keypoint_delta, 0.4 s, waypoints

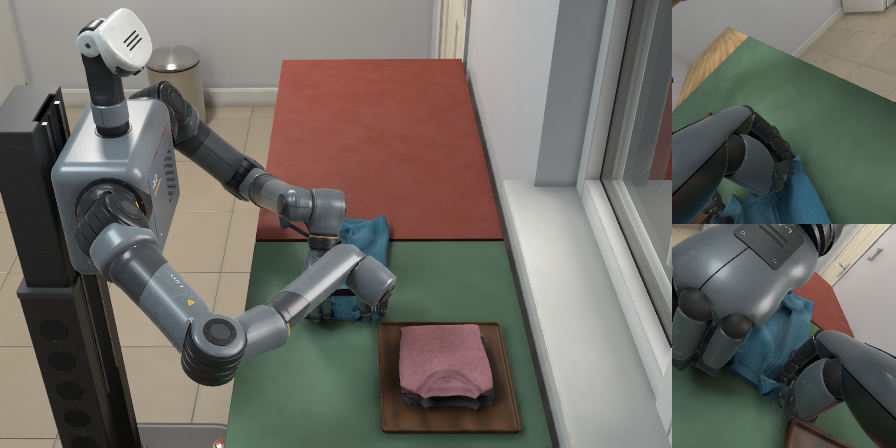R 48 1207 1379, 0 100 10, 12 -10 99, 0, tips 17 42 121, 24 56 124, 6 58 124, -13 54 121. L -64 1207 1387, 0 100 6, 14 -6 99, 0, tips 17 -44 121, 24 -57 124, 6 -57 123, -13 -54 121. Base. Camera 1224, -1 58 81, 100 1 0

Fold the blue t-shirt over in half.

R501499499500500501500500501t503519492i499485494m500494498r500500500 L500498500t503482492i499516494m500506498r500501500 B500500500
